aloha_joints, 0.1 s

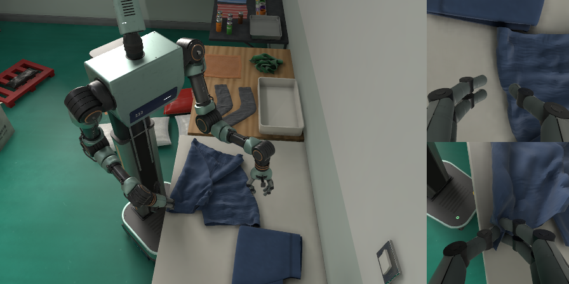R joints -26 -4 111 28 -85 -43, 276 -104 43, 3 51 -86, 77 54 34, 0, tips 0 -4 144, 12 9 146, -12 9 146. L joints 19 -3 86 1 -97 43, 544 204 127, 13 -7 -99, -74 -67 -5, 31, tips 0 24 146, 12 -24 147, -12 -23 147. Torso joints 832. Base. Camera 961 -511 1336, -47 47 -74, 70 71 1
[0.323, -0.047, 1.509, 0.026, -1.701, 0.751, 0.24, 0.000, 0.024, 0.146, 0.012, -0.024, 0.147, -0.012, -0.023, 0.147, -0.454, -0.061, 1.944, 0.480, -1.485, -0.748, 0.00, 0.000, -0.004, 0.144, 0.012, 0.009, 0.146, -0.012, 0.009, 0.146, 0.832, 0.000, 0.000, 0.000]

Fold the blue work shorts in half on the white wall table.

[0.339, -0.060, 1.476, 0.013, -1.684, 0.752, 0.30, 0.000, 0.030, 0.146, 0.012, -0.030, 0.147, -0.012, -0.029, 0.147, -0.453, -0.060, 1.944, 0.482, -1.485, -0.748, 0.00, 0.000, 0.023, 0.126, 0.012, -0.012, 0.135, -0.012, -0.013, 0.135, 0.832, 0.000, 0.000, 0.000]
